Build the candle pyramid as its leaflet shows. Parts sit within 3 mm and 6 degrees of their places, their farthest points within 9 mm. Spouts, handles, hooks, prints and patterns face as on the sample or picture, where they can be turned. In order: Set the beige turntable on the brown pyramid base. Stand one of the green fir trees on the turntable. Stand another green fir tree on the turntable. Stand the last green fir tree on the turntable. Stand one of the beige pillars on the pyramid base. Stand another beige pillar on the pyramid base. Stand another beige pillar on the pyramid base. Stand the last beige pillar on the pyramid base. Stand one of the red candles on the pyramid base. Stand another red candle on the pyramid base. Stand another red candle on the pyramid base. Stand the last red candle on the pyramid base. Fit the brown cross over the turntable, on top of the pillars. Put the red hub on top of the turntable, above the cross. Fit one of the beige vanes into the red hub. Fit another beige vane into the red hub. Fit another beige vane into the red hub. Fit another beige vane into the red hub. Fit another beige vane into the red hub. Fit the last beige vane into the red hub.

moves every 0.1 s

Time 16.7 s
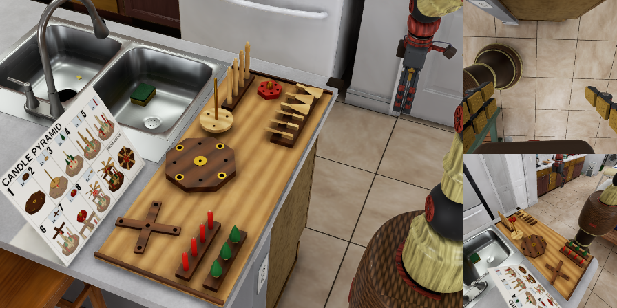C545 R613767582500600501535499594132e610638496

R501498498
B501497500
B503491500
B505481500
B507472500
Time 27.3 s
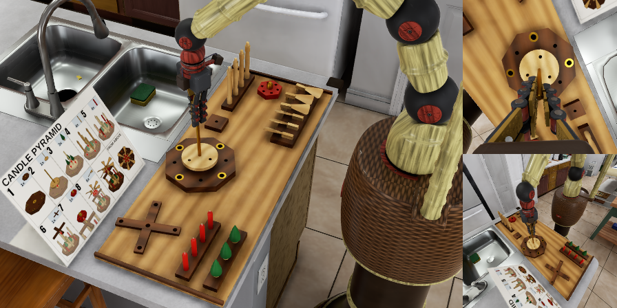C545 R470791589501600500436500577007e549657563

R501504501
R501503501
R502503500
R502501501
hold
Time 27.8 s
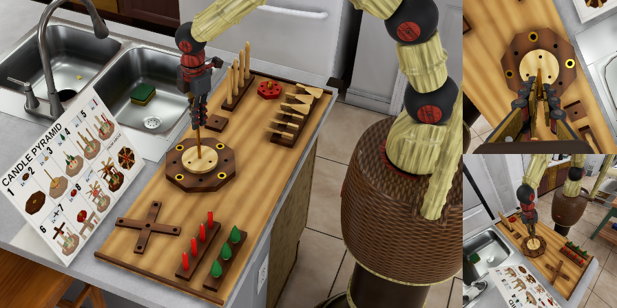C545 R470794589501600500436500577007e548658563

hold
hold
R501499501500505500500
R501499501500510500500
R502500501500513501500
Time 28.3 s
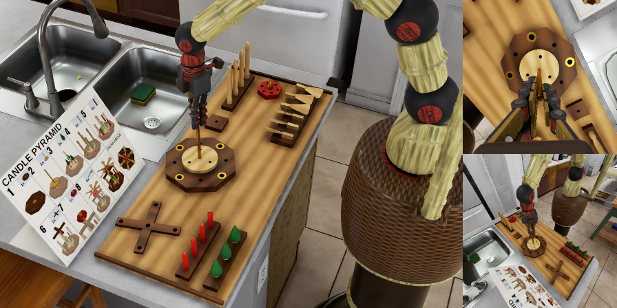C545 R470794589501600500442501581007e547658563

R502500501500514501500
R502500500500512500500
R501499500500508500500
R501499500500504500500
hold
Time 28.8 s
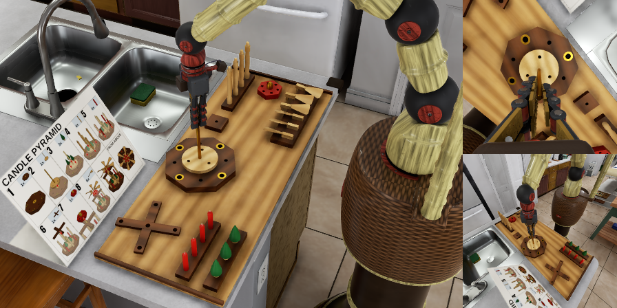C545 R470794589500600500457500590006e548658563

R502500501
hold
hold
R502499501500503500500
R502499501500505500515
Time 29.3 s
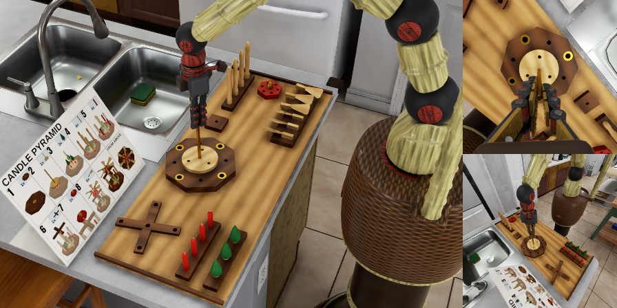C545 R470794589500600500459500591006e548658563

hold
hold
hold
hold
R501499500
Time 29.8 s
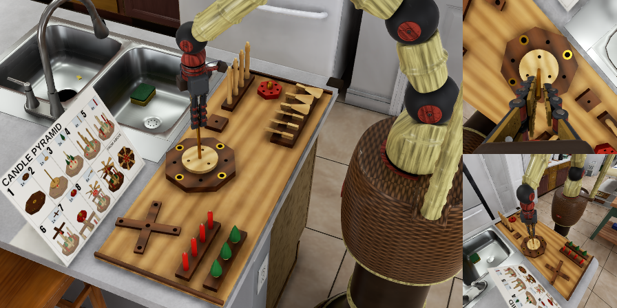C545 R470794589500600500461500592014e548658563

hold
hold
R502497501
R502490501
R502481500500500500520
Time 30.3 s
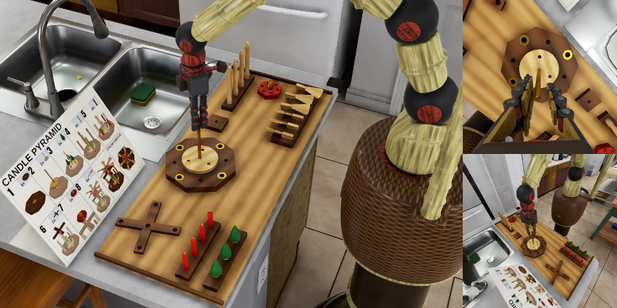C545 R470793589500600500461500592022e548658563

R502472499500498500500
R504469496500495500500
R507471486500492500500
R511479475499490500500
R514493464499489500500
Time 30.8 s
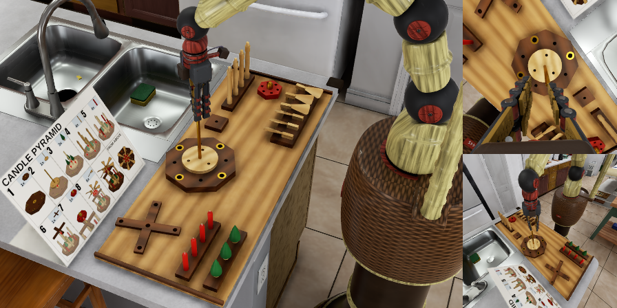C545 R472779583500600500452500588029e556650558

R517507458500488500500
R518516455500487500500
R518519456499486500500
R518520457499486500500
R518520458499487500500
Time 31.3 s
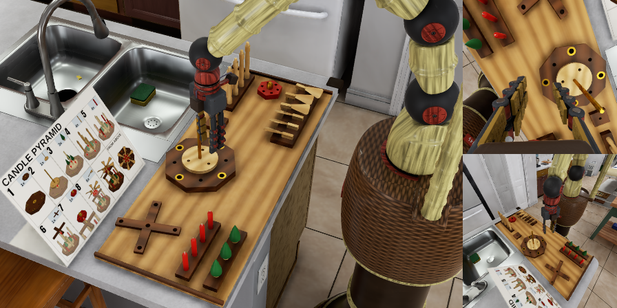C545 R480788559500600500432500573042e559649548

R518519457499487500500
R519520457499487500500
R518520457499487500500
R518520457499487500500
R517520458499487500500
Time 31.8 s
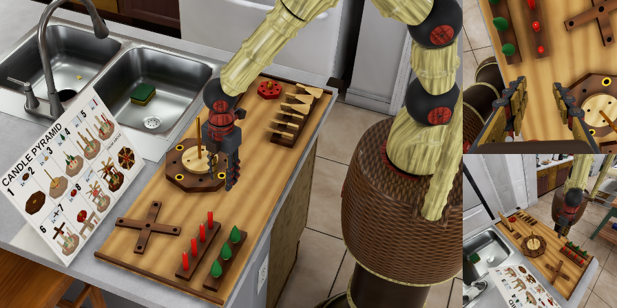C545 R489799534500600500416500554042e558651538

R517520460499488500500
R516520464499489500500
R513519470499490500500
R509517480499492500500
R505512489499495501500
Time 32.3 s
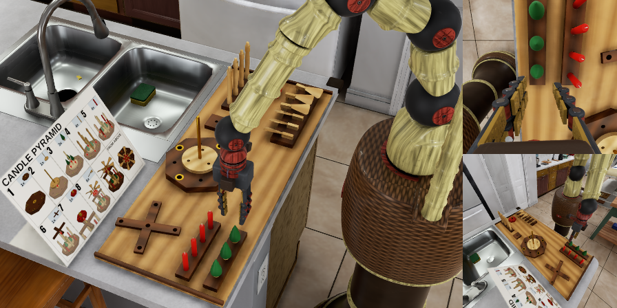C545 R495811516500600500407500536042e554656528

R503506496
R503501500499499500500
hold
R501498501500500500500
R501498500
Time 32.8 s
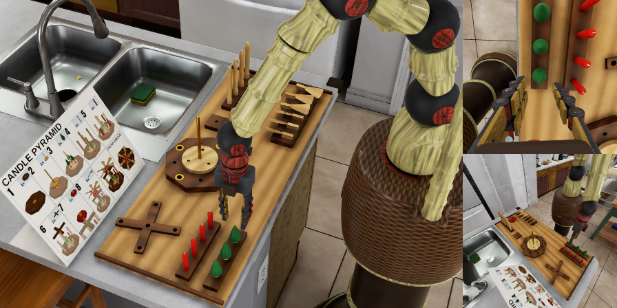C545 R496813515500600500406500534042e553657527

hold
R501499500
R501504499
R501511498
R501518499
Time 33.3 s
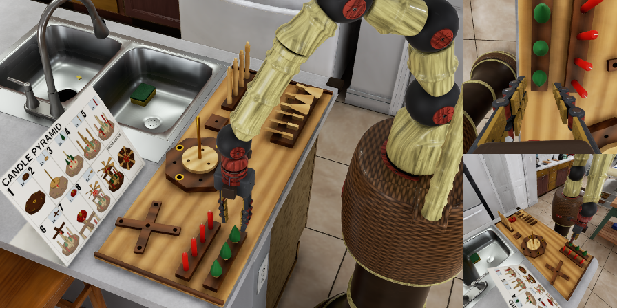C545 R496815514500600500406500534042e552658526

R501523500
R502525501
R502523501
R502518501
R502512501
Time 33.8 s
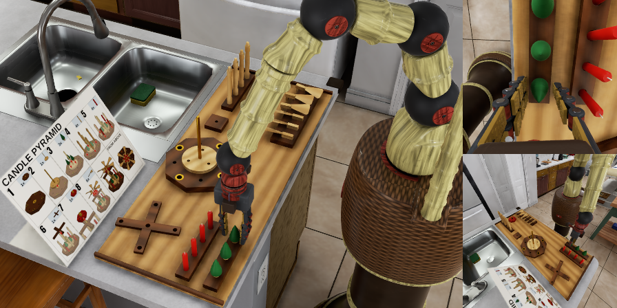C545 R496829514501600500406501534042e544667525

R501505500
hold
hold
R502498501500500500481
hold
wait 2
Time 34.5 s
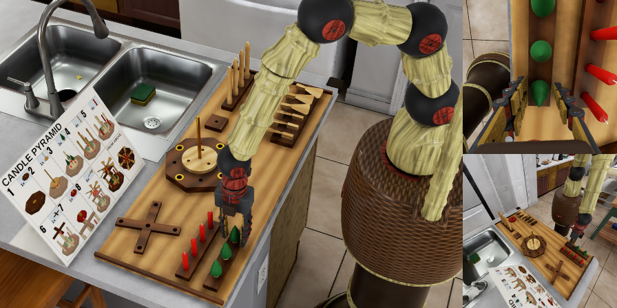C545 R496830514500600500406500534042e543668524

hold
hold
hold
hold
R501497501
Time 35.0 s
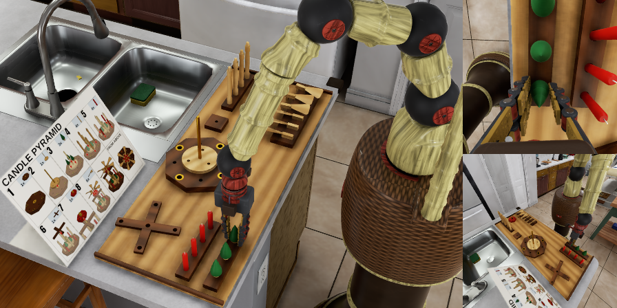C545 R496830514500600500406500534028e543668524

R501490501
R501481502500499500500
R499474507500495500500
R497471515500490500500
R493475529500486500500
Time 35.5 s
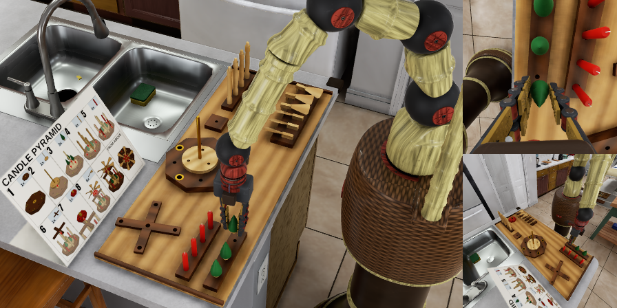C545 R495822516500600500404500529028e548661528

R489483542500484500500
R487491548500483500500
R487495549500482500500
R487498548500482500500
R488498548501482501500
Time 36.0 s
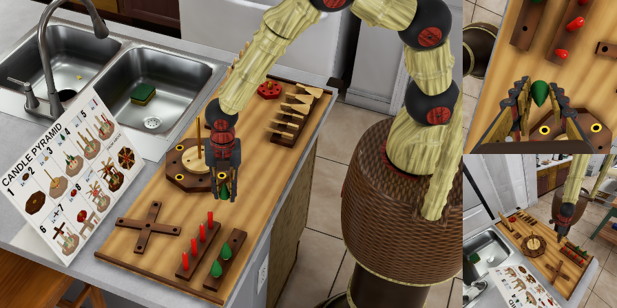C545 R489816539501600499400500498028e547660542

R488498548501482501500
R488498548501482501500
R487499548501483501500
R488500548500483500500
R488501546500483500500
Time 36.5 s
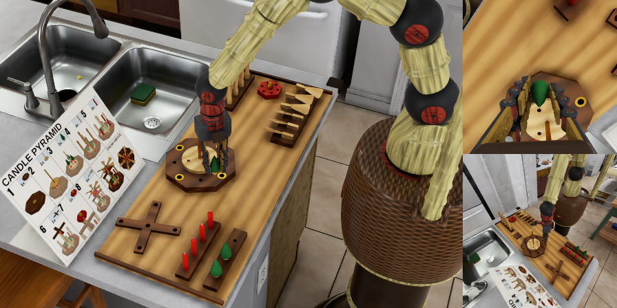C545 R482816565500600499406500466028e544664555

R490504540501485501500
R493506528501489501500
R496507516501493501500
R499504507501496500500
hold
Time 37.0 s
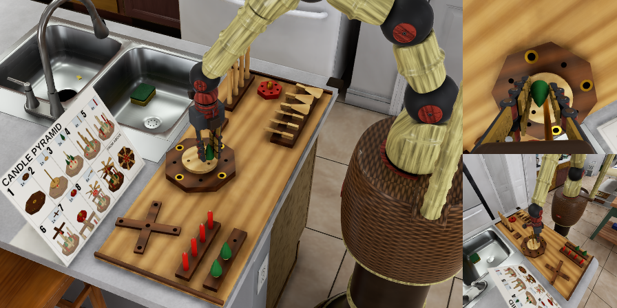C545 R478820581500600499416500446028e541668563

hold
hold
R501499501
R500501502
R500503502
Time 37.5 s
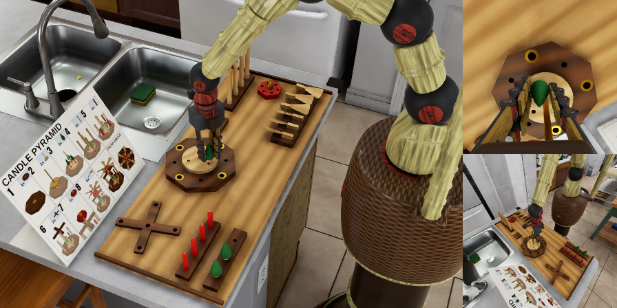C545 R477820582501600500416500446028e541669563

R500504502
R500504502
R501503502500500501500
R501503501
R502503500
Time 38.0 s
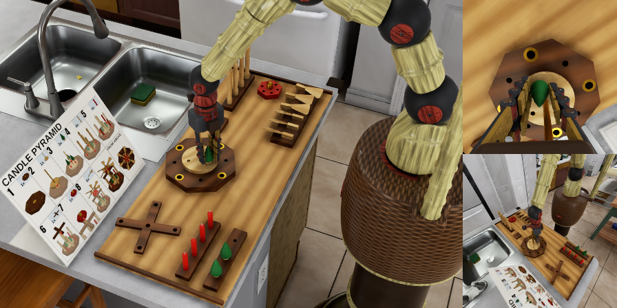C545 R477823582500600500416500446028e539671563

R502504500
R501504501
R501503501
R501498501
hold
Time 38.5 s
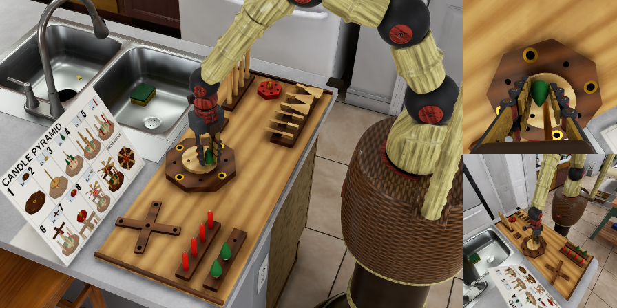C545 R477824582500600500416500446028e539672564

hold
hold
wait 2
R502498500500500500510
hold
hold
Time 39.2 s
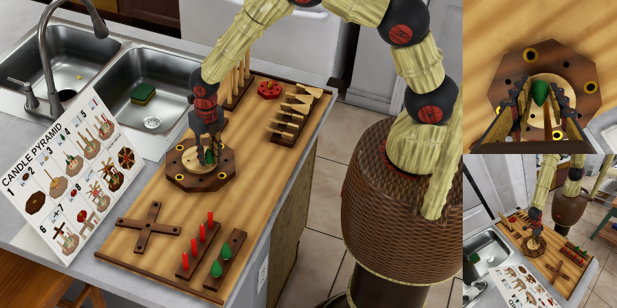C545 R477824582500600500416500446029e539672564

R501499501
hold
R501492501
R502483501
R502476501
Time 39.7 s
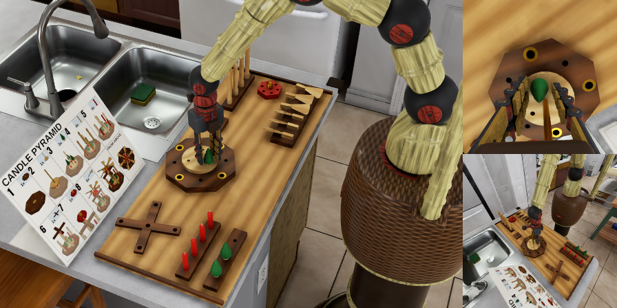C545 R477822582500600500416500446038e540670563

R502472500
R502473497500502500500
R502477493500504500504
R504484480500507500500
R507489466500511499500
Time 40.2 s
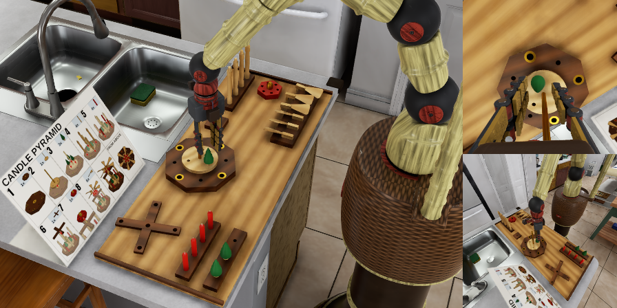C545 R477810578499600500413500451038e546662559

R510494455500514499500
R510497450499516500500
R511498447499517500500
R511499448500517500500
R510499449500517500500
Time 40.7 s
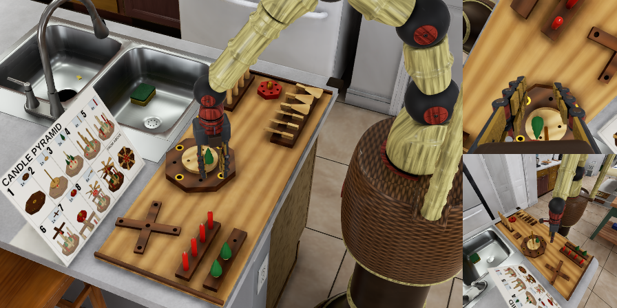C545 R482808551500600501402500479042e549658545

R510499448499517500500
R510499448499517500500
R510499448499517500500
R511499448499516500500
R511499449499516500500
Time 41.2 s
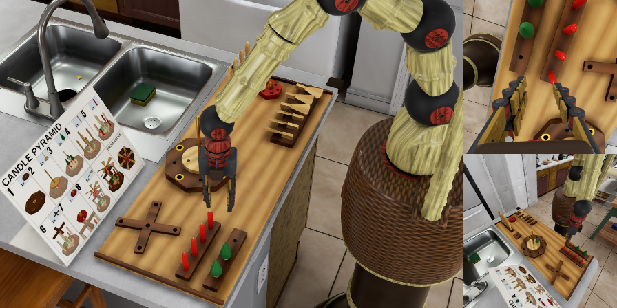C545 R486809522500600501401500510042e551657531

R510501452499516500500
R509504456499514500500
R507506467499511500500
R504508480499508500500
R502506492499504500500
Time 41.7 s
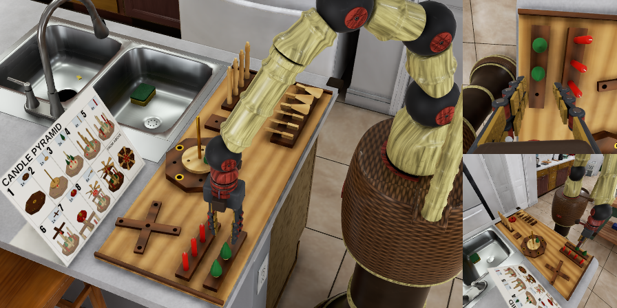C545 R489812501500600501406500533042e551659520

R502502498
R501498500499500500500
hold
hold
R502503500
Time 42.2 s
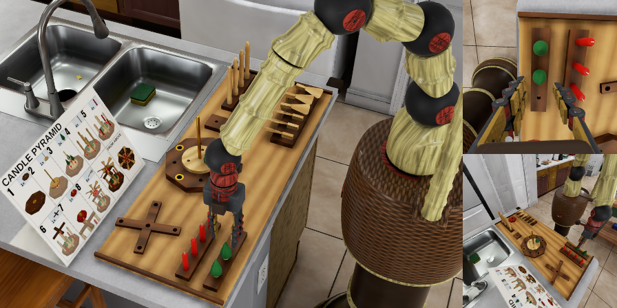C545 R489813500500600500406500534042e550660520

R502509500
R501516500
R501522501
R502525501
R502524501
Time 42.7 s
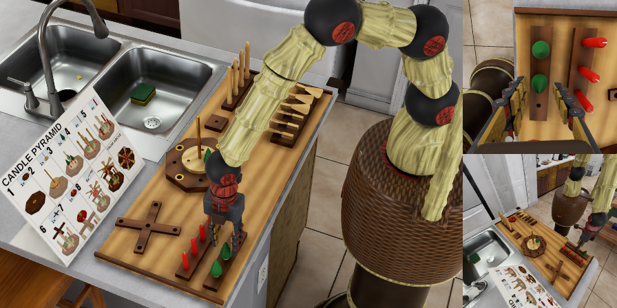C545 R489821500500600500406500534042e545666518

R502519501
R502514501
R501506500
R501501501
hold
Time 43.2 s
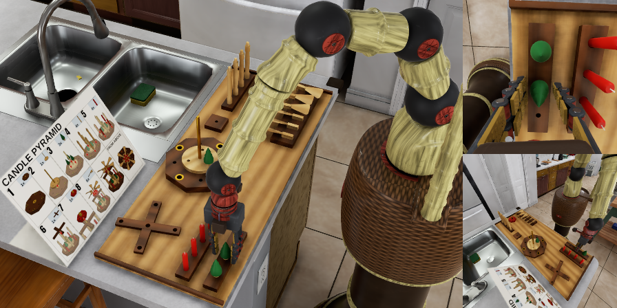C545 R489830500500600500406500534042e542671517

R502499501500501500481
hold
hold
hold
hold
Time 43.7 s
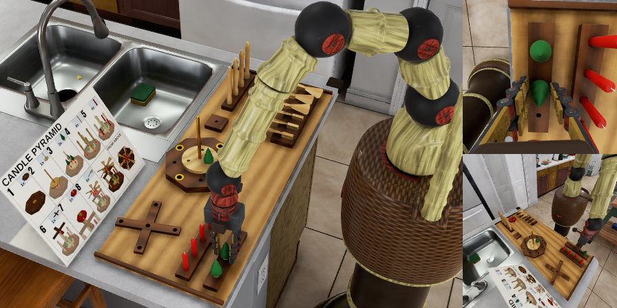C545 R489830500500600500406500535030e542671517

hold
hold
hold
R501495501500500500494
R501487501
R501477501500501500500
